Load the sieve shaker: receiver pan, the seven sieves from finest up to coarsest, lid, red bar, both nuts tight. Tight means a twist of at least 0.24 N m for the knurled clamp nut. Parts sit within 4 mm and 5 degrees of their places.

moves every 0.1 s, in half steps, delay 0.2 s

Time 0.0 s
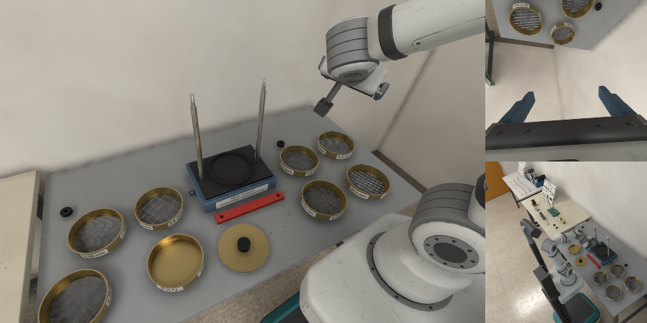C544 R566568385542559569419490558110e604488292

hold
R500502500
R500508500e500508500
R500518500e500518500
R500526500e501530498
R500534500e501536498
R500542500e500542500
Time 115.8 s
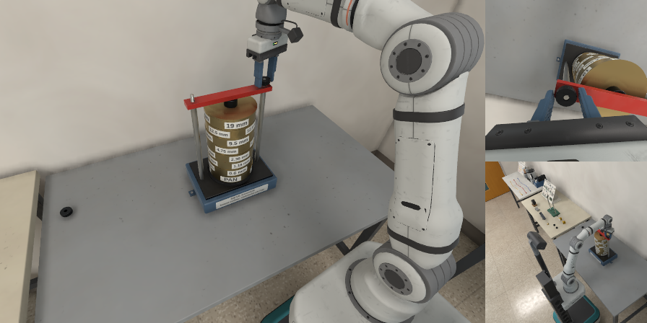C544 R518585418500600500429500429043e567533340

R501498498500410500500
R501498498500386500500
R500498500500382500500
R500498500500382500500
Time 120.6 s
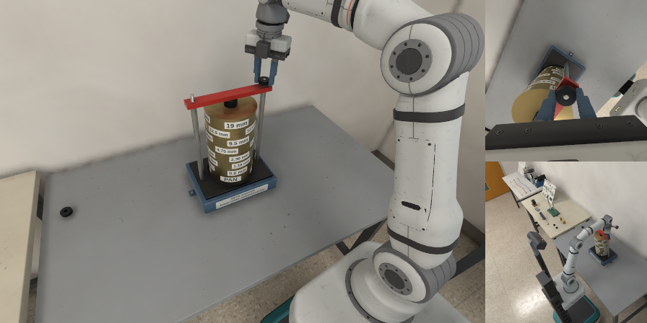C544 R518585418499600500580501440033e567532340

R502500501498618499500
R502500501498618499500
R500500500498620499500
R500498500498620499500
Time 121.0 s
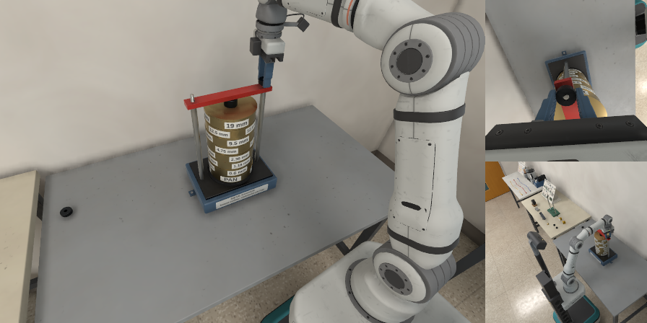C544 R518585418499600500519500402033e568532340

R500498500498610499500
R500498500500570500500
R500498500500528500500
hold
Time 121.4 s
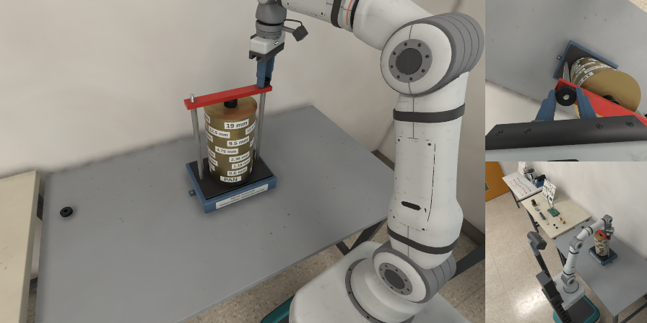C544 R518585418500600500440500420033e567533340

hold
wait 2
R500498500500500500510
hold
hold
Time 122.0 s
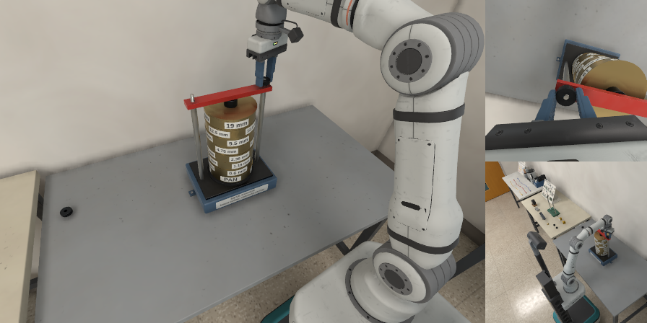C544 R518585418500600501430500428033e567532340

hold
R501502498500474500500
R500500500500430500500
R500500500500396500500
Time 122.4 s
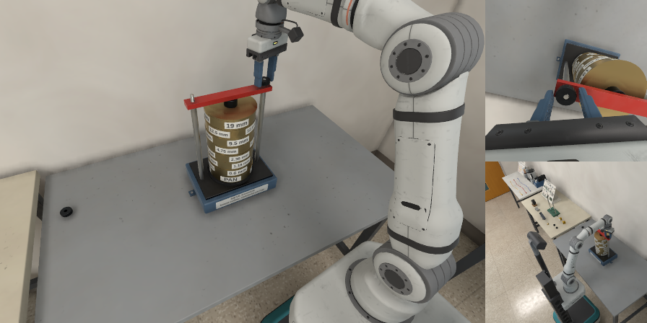C544 R518585418500600501430500428043e567532340

R500500500498384499500
R500500500498382499500
R500498500499380502500
R501500498499380502500
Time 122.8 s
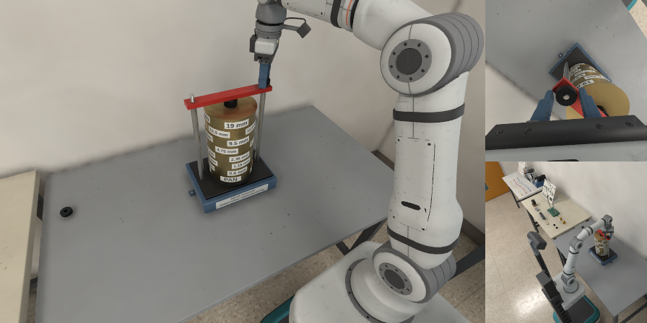C544 R518585418500600500487500401043e567533340

R501500498500382500500
R500500500500382500500
R500500500500382500500
R502500501500382500500
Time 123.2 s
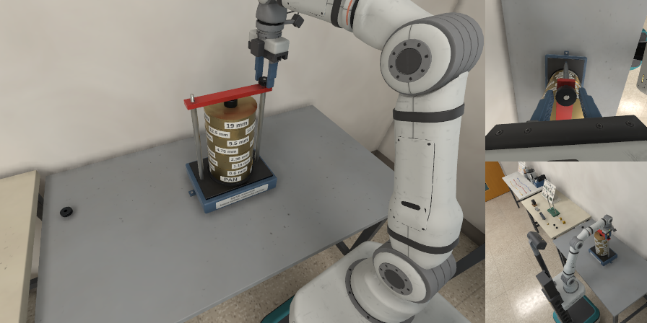C544 R518585418500600500566500425043e567533340

R500500500500382500500
R500498500500382500500
R500500500500382500500
R501500498500382500500
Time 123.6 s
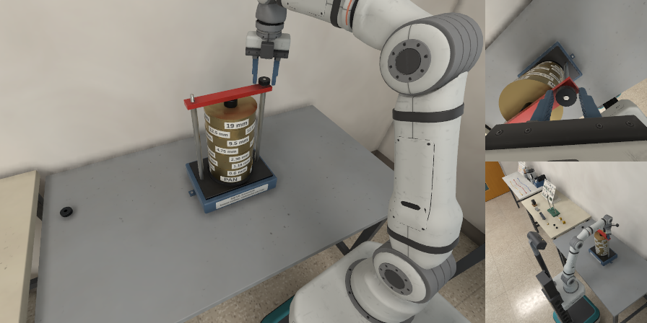C544 R518585418500600500600500500043e567533341

R500500500500382500500
R500498500500382500500
R500498500500382500500
R500500500500382500500
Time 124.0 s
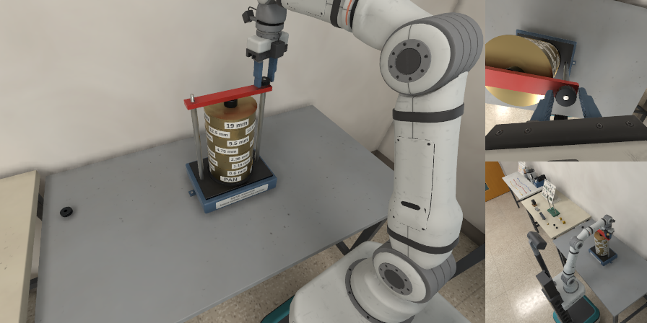C544 R518585418500600500566500575043e567533341

R500500500500382500500
R500500500500382500500
R501500498500382500500
R501500498500382500500
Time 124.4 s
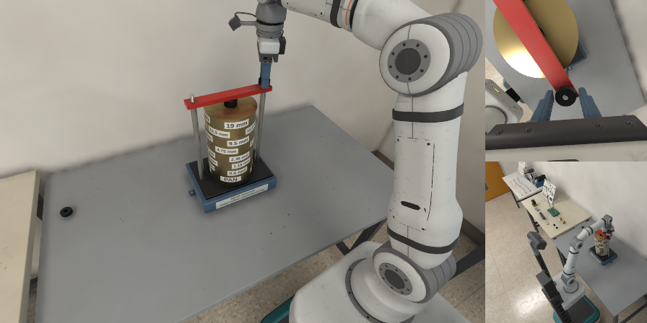C544 R518585418500600500487500599043e567533341

R500500500500382500500
R500498500500406500475
R500498500500452500500
hold
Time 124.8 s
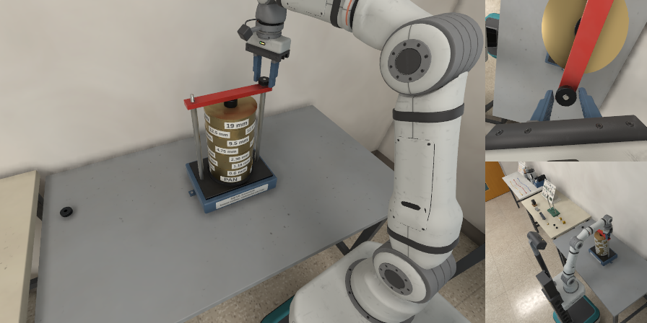C544 R518585418500600500417500556043e567533341

R500500500
R500500500500500500500
hold
R500500500500526500500
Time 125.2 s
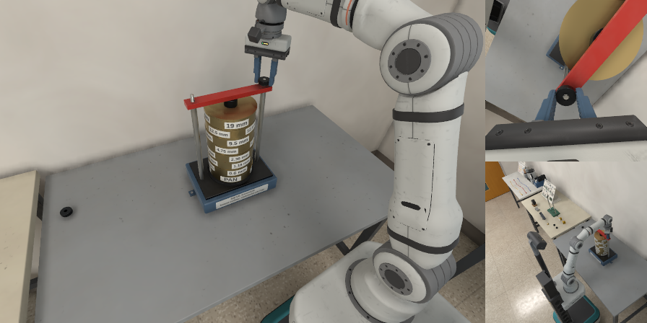C544 R518585418500600500407500537032e567533341

R500500500500572500500
R500500500500604500500
R500500500500616500500
R500500500500618500500
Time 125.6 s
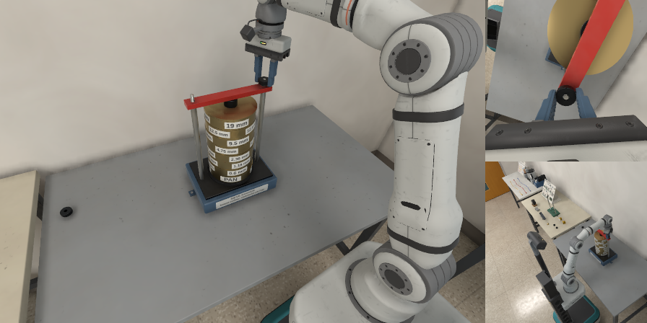C544 R518585418500600500424500565032e567533341

R500500500500620500500
R500500500501618498500
R500500500501618498500
R500500500500618500500
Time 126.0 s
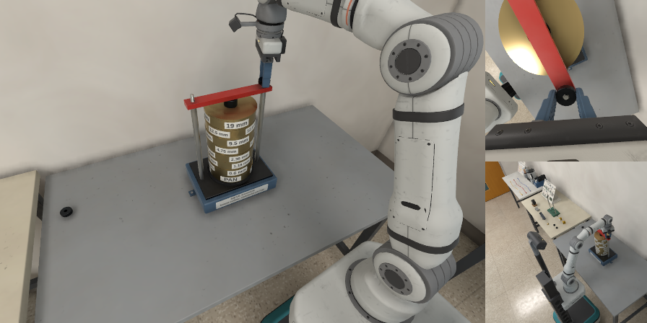C544 R518585418500600500509500600032e567533341

R500500500500620500500
R499500502500620500500
R499500502500618500500
R499500502501618498500
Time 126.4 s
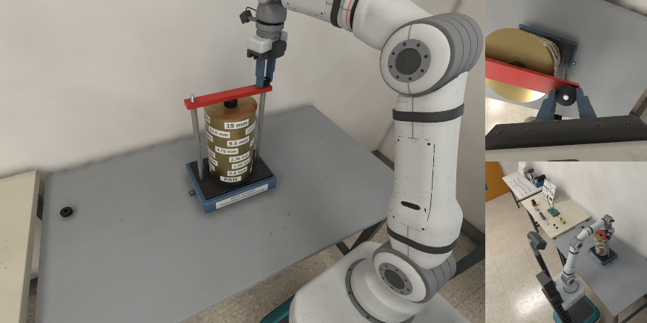C544 R518585418500600500574500567032e567533341

R499500502501618498500
R499500502500618500500
R500500500500618500500
R500500500501620498500
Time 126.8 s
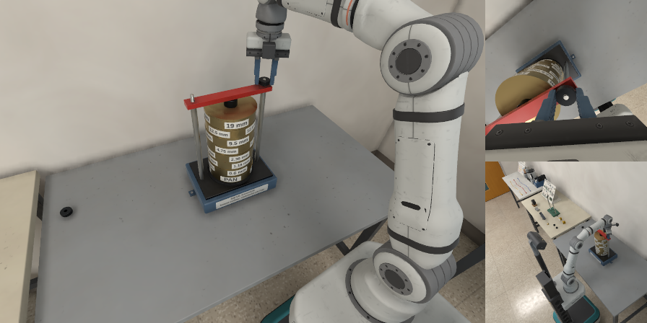C544 R518585418500600500599500489032e567533341

R500500500498620499500
R500500500498618499500
R500500500498618499500
R500500500499618497500
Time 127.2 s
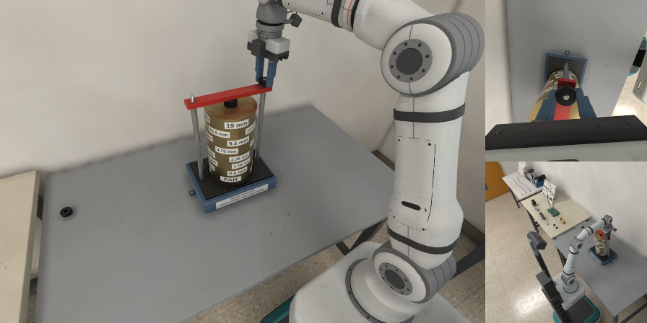C544 R518585418499600500557500418032e568532340

R500500500498618499500
R500500500498618499500
R500500500500620500500
R500500500500594500500
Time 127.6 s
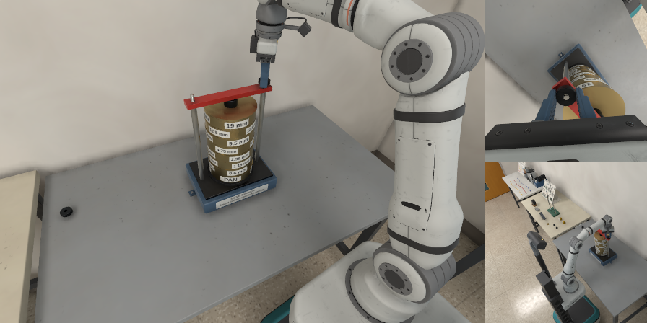C544 R518585418500600500476500403032e568532340

R500500500500548500500
hold
hold
R500500500500500500511
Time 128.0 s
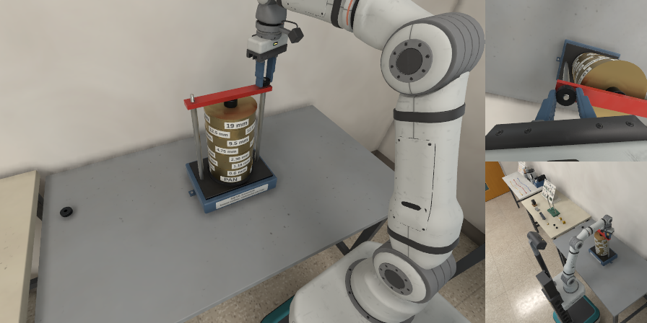C544 R518585418500600501430500429032e567532340

hold
hold
hold
R500500500
hold
